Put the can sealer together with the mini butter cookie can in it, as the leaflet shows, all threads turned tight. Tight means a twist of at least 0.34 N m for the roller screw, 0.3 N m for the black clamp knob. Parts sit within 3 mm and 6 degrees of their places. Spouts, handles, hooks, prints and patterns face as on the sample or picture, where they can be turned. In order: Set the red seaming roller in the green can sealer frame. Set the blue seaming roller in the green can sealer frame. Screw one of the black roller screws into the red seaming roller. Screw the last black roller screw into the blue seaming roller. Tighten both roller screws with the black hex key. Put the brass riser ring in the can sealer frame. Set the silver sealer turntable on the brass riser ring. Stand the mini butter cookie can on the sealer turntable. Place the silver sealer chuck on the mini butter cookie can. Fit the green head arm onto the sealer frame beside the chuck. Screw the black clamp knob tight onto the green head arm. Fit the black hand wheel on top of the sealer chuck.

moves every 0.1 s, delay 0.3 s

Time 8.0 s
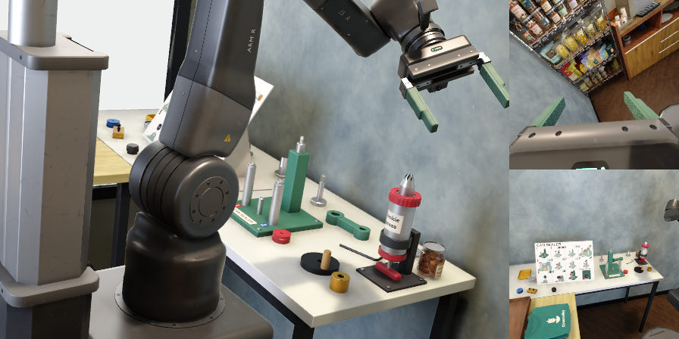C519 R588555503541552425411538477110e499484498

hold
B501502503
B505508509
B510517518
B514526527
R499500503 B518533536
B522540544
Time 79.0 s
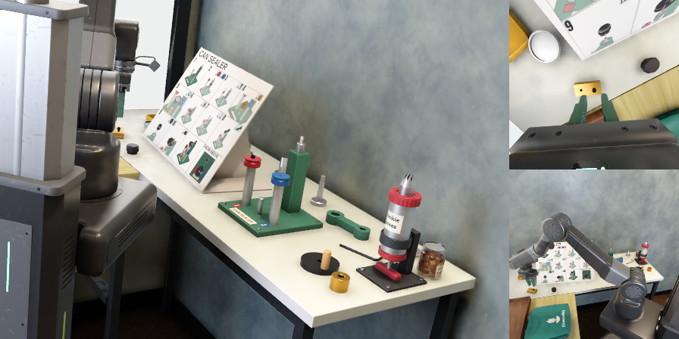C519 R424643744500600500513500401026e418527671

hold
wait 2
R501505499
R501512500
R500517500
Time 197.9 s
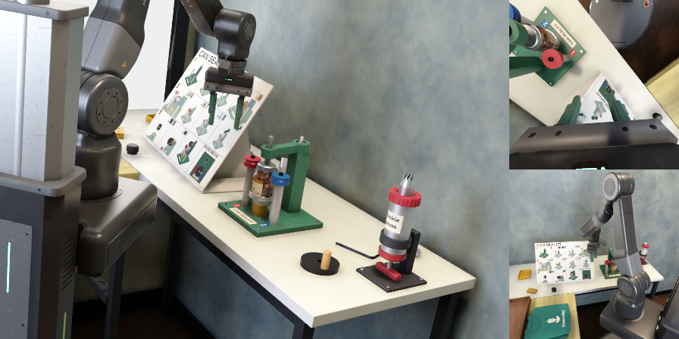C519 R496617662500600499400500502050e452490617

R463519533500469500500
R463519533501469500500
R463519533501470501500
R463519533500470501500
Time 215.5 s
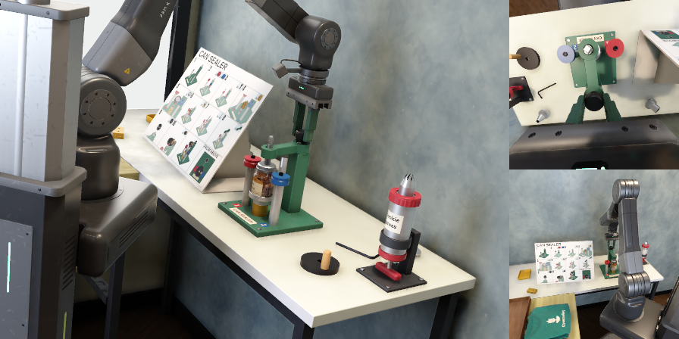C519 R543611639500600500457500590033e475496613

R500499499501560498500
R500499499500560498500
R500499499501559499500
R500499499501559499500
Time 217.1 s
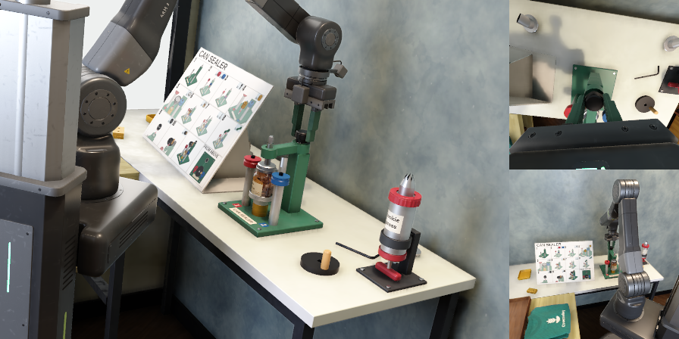C519 R544611640500600500572500430033e475496613

R499499499500495499500
R500499499500475500500
R499499499500453500500
R499499500500443500500
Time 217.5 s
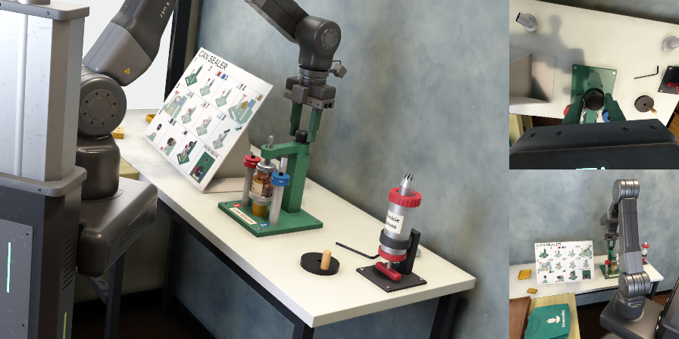C519 R544611640500600500572500431041e475496613

R498499500499441500500
R499500500499440500500
R499500499500440500500
R499499499500441500500
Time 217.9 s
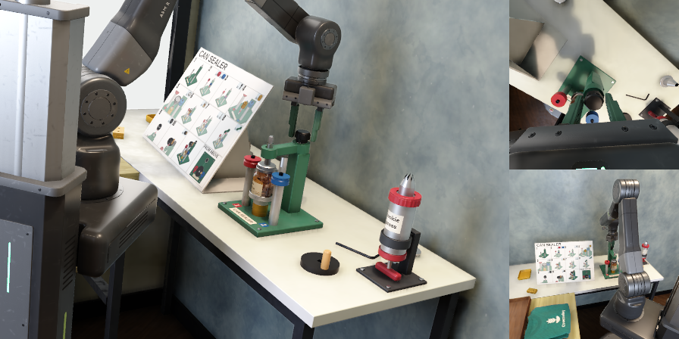C519 R544611639501600500598499482041e475496613

R499499499500441500500
R499499500499440500500
R499499500499440500500
R499499500500441500500
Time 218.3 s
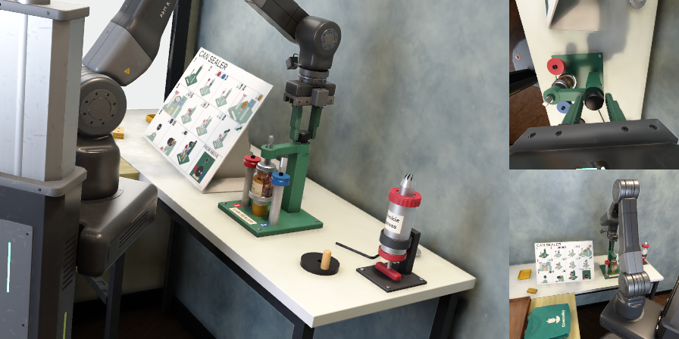C519 R544611639501600500575499566041e475496613

R499499500500441500500
R499499499499441500500
R499499499499440500500
R499500500500440500500
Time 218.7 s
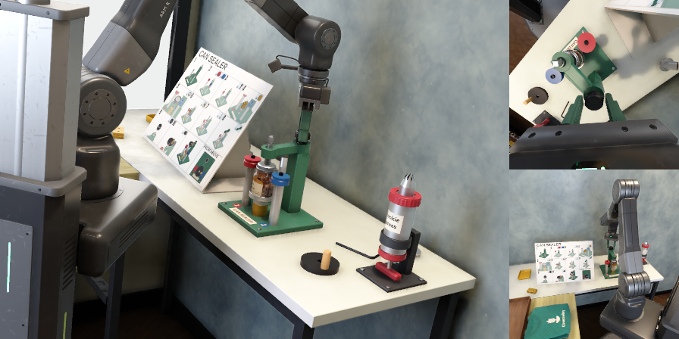C519 R544611640501600500495500600041e475496613

R499500500500441500500
R498499499499441500500
R498499499499440500500
R499499500500440500500
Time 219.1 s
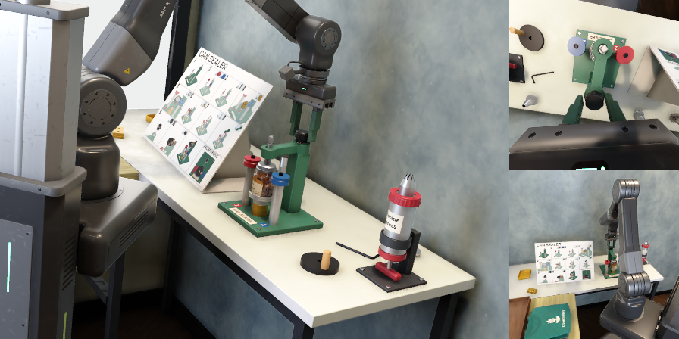C519 R544611640501600500419500558041e475496613

R499499500500441500500
R499499499500441500500
R499500499499445499460
R499500500500465499500
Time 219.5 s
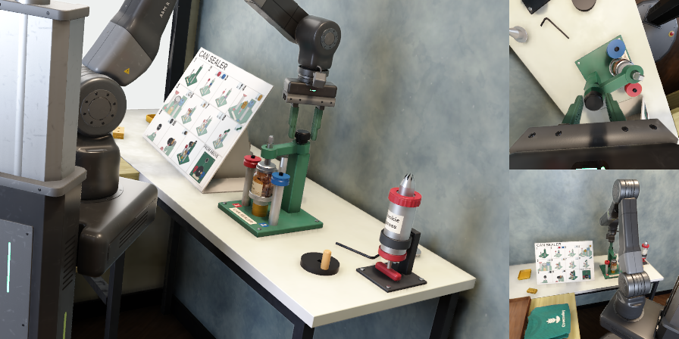C519 R544611640500600500404500473041e475496613

hold
R499499500500498500500
R499499499
hold
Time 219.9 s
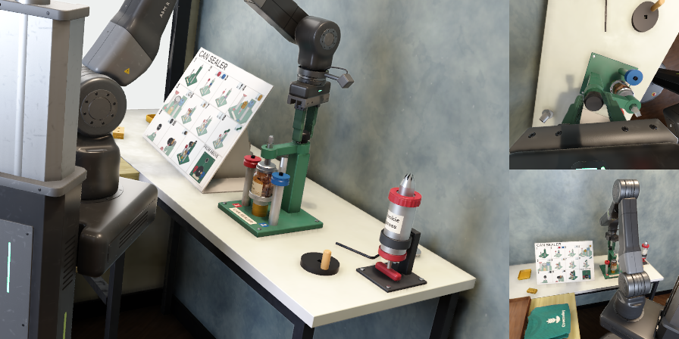C519 R544611640501600500447501415041e475496613

R499499499500505500500
R499499499500525500500
R499499499500547500500
R499499499500558500500
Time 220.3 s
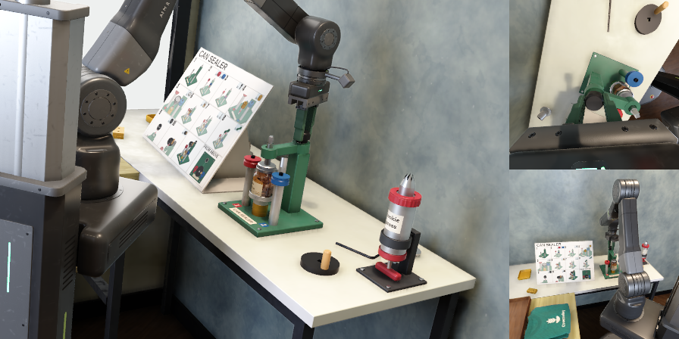C519 R544611640501600500449501414032e475496613

R499499499501559500500
R499499499501559500500
R499499499501560500500
R499499499501560499500
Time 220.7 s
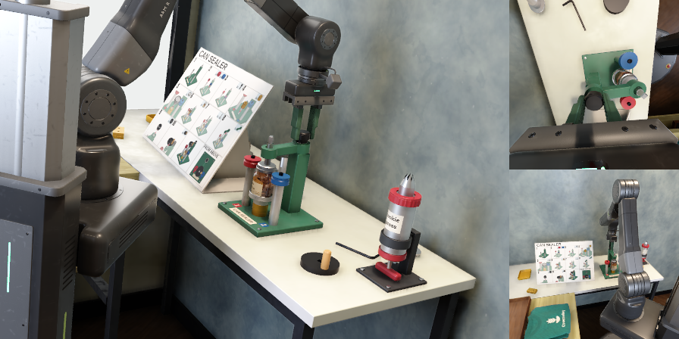C519 R544611640501600500410501457032e475496613

R499499499501559499500
R499499499501559499500
R499499499501560499500
R499499499501560499500
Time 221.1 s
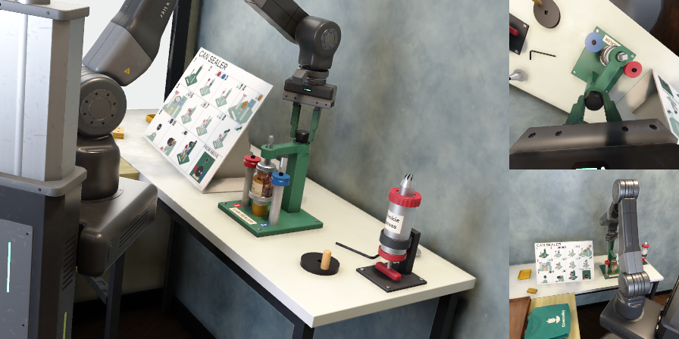C519 R544611640500600499410501544032e475496613

R499499499501560499500
R499499499501559499500
R499499499501559499500
R499499499501560499500
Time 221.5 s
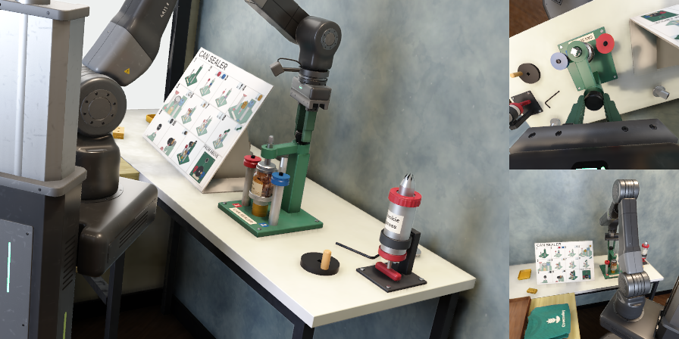C519 R544611640500600500478500598032e475496613

R499499499501560498500
R499499499501560498500
R499499499501559499500
R499499499501559499500
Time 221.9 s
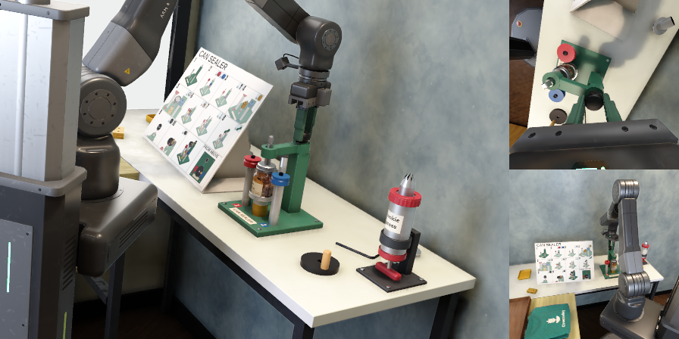C519 R544612640500600500563500578032e475496613

R499499499500560499500
R499499499500560499500
R499499499500555498500
R499499499500535499500
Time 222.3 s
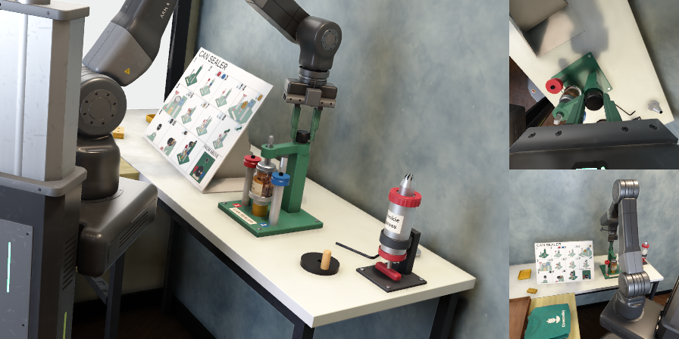C519 R544612640500600500600500500032e475496613

R499499499500513499500
hold
hold
R499499499500500499510
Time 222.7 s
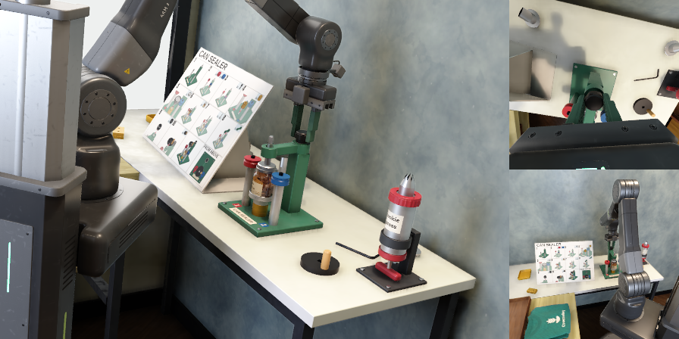C519 R544612640500600500573500432032e475496613

R499499499500500499509
hold
hold
R499499500500495499500
R499499500499475499500
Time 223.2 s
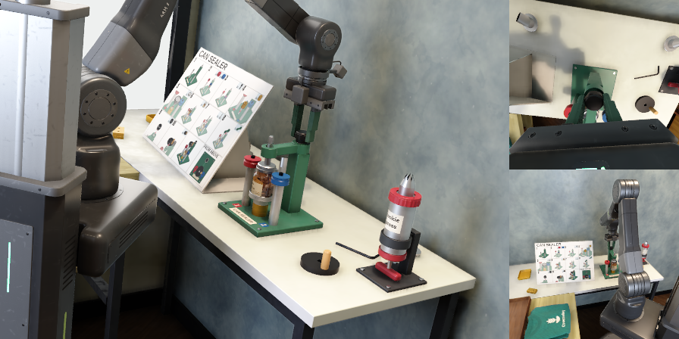C519 R544612640500600500572500431042e475496613

R499499500499453500500
R499499500500443500500
R499499500500441500500
R499499499499440500500
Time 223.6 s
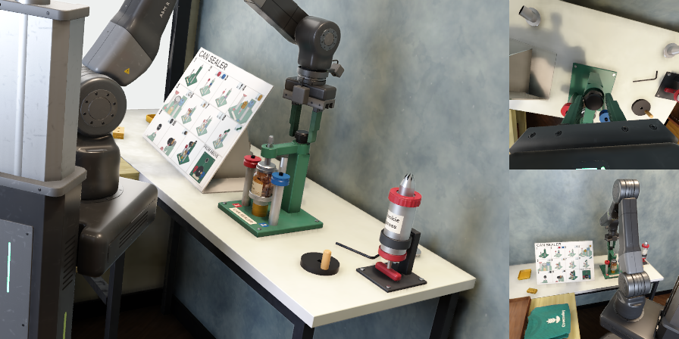C519 R544611639501600500582499443041e475496613

R499500499499440500500
R499500500500441500500
R499499500500441500500
R499499500499440500500
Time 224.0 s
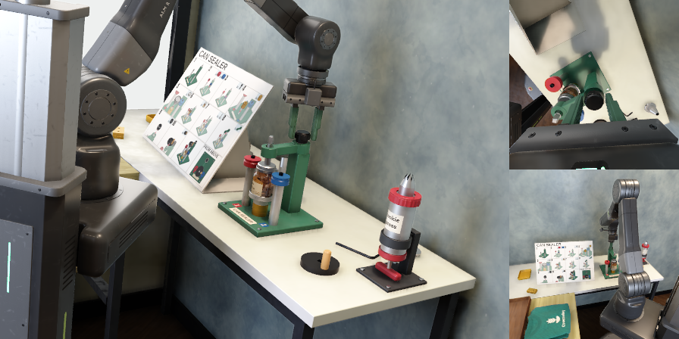C519 R544611639501600500596499527041e475496613

R499499499499440500500
R499499499499441500500
R499499499499441500500
R499500500499440500500
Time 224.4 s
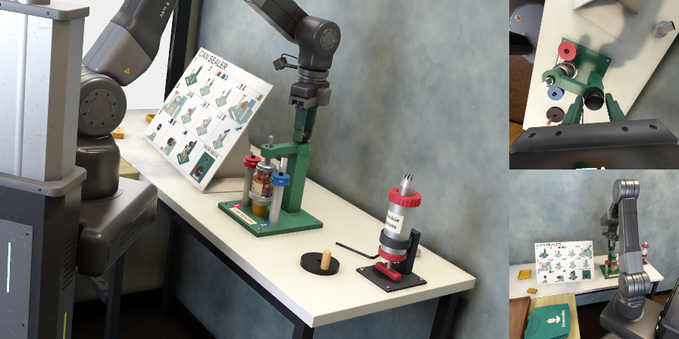C519 R544611640501600500539499592041e475496613

R499500500500440500500
R499499500500441500500
R499499499499441500500
R499499500499441500500
